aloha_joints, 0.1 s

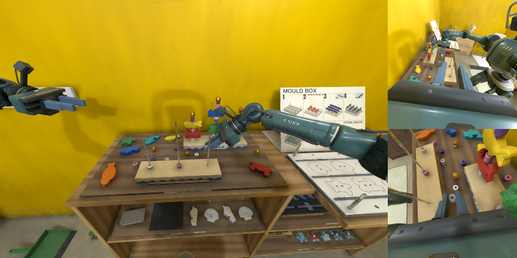R joints 87 43 -88 87 -56 58 -54, 530 -86 81, 4 72 -69, 100 -5 1, 17. L joints 102 56 -98 47 -4 105 -86, 509 332 272, -11 -98 -15, -99 11 0, 27. Torso joints 280. Base. Camera 119 -5 411, 86 -4 -52, -5 -100 0
[1.777, 0.969, -1.709, 0.827, -0.067, 1.836, -1.508, 0.25, 1.527, 0.757, -1.536, 1.515, -0.986, 1.020, -0.942, 0.16, 0.280, 0.000, 0.000, 0.000]

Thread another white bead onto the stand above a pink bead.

[1.777, 0.968, -1.709, 0.825, -0.067, 1.837, -1.508, 0.25, 1.650, 0.759, -1.560, 1.611, -1.063, 0.968, -0.653, 0.13, 0.280, 0.000, 0.000, 0.000]
